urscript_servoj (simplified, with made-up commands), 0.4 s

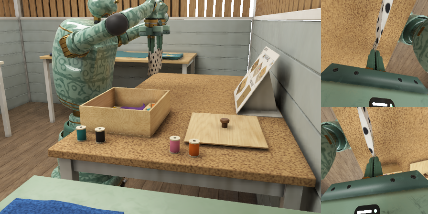R joints 124 24 -80 102 159 -131 38, 455 -75 1050, 1 -2 -100, 100 2 1, 2. L joints 125 29 -81 106 159 -129 39, 451 101 1051, 0 0 -100, -100 -3 0, 2. Torso joints 203. Base. Camera 885 -1505 1202, -25 93 -29, 97 26 0
right: servoj([2.1644, 0.4238, -1.3962, 1.7856, 2.7685, -2.2845, 0.6688])
right: rq_move(251)
left: servoj([2.1824, 0.5148, -1.4093, 1.8454, 2.7788, -2.2602, 0.6722])
left: rq_move(251)
set_torso([0.203])
set_base([0.000, 0.000, 0.0000])

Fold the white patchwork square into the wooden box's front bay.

right: servoj([2.1641, 0.4221, -1.3968, 1.7836, 2.7680, -2.2850, 0.6684])
right: rq_move(252)
left: servoj([2.1813, 0.5160, -1.4090, 1.8452, 2.7780, -2.2603, 0.6713])
left: rq_move(254)
set_base([-0.019, -0.110, 0.0029])
